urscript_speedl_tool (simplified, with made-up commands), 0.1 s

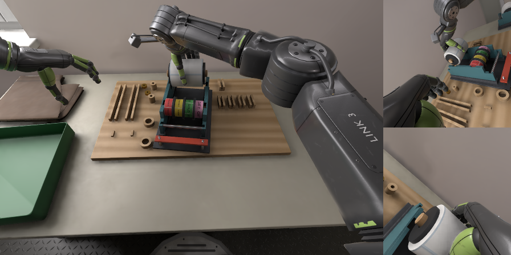R -19 379 544, 22 98 -2, 9 0 100, 86, tips 15 -5 125, 21 96 125, 5 97 125, -12 96 122, -27 92 108. L -301 325 388, 19 98 6, -69 18 -71, 84, tips 15 3 124, 21 -96 125, 4 -97 125, -13 -96 121, -27 -95 107. Base. Head 0 52. Camera 544, 0 79 62, 100 0 0

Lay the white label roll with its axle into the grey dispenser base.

right: speedl(in_tool([0.016, -0.003, 0.005, 0.00, 0.00, 0.00]), a=5)
right: rq_move(66)
right: set_thumb([0.000, 0.000, 0.000])
right: set_index([0.000, 0.000, 0.000])
right: set_middle([0.000, 0.000, 0.000])
right: set_ring([0.000, 0.000, 0.000])
right: set_little([0.000, 0.000, 0.000])
left: speedl(in_tool([0.000, 0.000, 0.000, 0.00, 0.00, 0.00]), a=5)
left: rq_move(31)
left: set_thumb([0.000, 0.000, 0.000])
left: set_index([0.000, 0.000, 0.000])
left: set_middle([0.000, 0.000, 0.000])
left: set_ring([0.000, 0.000, 0.000])
left: set_little([0.000, 0.000, 0.000])
set_base([0.000, 0.000, 0.00])
set_head([0.00, 0.00])
